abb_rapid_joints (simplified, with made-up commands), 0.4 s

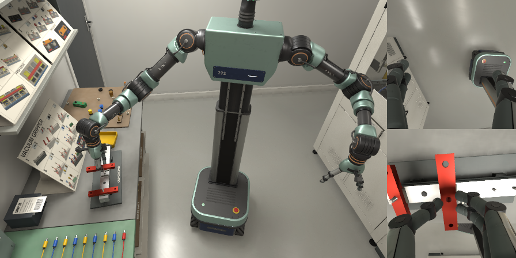R joints 22 42 63 -143 92 -40, 482 -570 121, -2 -1 -100, -92 -38 2, 18, tips 0 -22 145, 12 13 146, -12 13 146. L joints -13 64 100 -118 81 -81, 379 503 138, 0 0 -100, 0 -100 0, 126, tips 0 75 145, 12 -74 147, -12 -74 147. Torso joints 880. Base. Camera 1167 -5 1046, -73 -14 -66, -19 98 1
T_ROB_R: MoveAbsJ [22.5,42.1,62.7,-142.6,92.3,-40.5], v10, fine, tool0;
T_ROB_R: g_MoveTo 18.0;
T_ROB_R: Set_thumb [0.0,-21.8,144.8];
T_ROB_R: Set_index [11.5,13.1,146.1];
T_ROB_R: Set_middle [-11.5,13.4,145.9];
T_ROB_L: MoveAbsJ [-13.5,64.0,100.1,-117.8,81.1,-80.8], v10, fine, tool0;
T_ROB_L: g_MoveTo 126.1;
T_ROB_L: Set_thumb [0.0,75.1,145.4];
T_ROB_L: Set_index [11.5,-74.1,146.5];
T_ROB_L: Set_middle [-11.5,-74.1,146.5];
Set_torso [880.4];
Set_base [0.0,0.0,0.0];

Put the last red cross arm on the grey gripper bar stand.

T_ROB_R: MoveAbsJ [21.2,41.6,64.0,-142.7,92.0,-39.5], v30, fine, tool0;
T_ROB_R: g_MoveTo 3.4;
T_ROB_R: Set_thumb [0.0,1.3,134.9];
T_ROB_R: Set_index [11.5,-4.9,138.1];
T_ROB_R: Set_middle [-11.5,-4.5,137.9];
